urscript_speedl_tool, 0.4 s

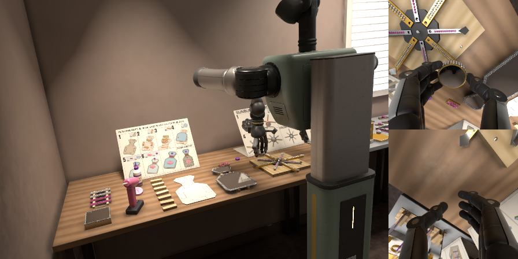R 625 518 1545, 0 100 -1, -90 0 43, 21, tips 0 -20 145, 23 18 146, 0 18 146, -23 19 147. L 291 506 1375, -1 100 -1, -54 -1 -84, 51, tips 0 33 145, 23 -29 146, 0 -36 147, -23 -27 146. Base. Camera 605, -2 25 97, 99 10 0

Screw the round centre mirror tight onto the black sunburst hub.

speedl(in_tool([0.000, 0.000, 0.000, 0.00, 0.00, 0.00]), a=5) # right
rq_move(213) # right
set_thumb([0.000, 0.000, 0.000]) # right
set_index([0.000, 0.000, 0.000]) # right
set_middle([0.000, 0.000, 0.000]) # right
set_ring([0.000, 0.000, 0.000]) # right
speedl(in_tool([0.140, -0.154, 0.013, 0.00, -0.01, -0.18]), a=5) # left
rq_move(181) # left
set_thumb([0.000, 0.000, 0.000]) # left
set_index([0.000, 0.000, 0.000]) # left
set_middle([0.000, 0.000, 0.000]) # left
set_ring([0.000, 0.000, 0.000]) # left
set_base([0.000, 0.000, 0.000])
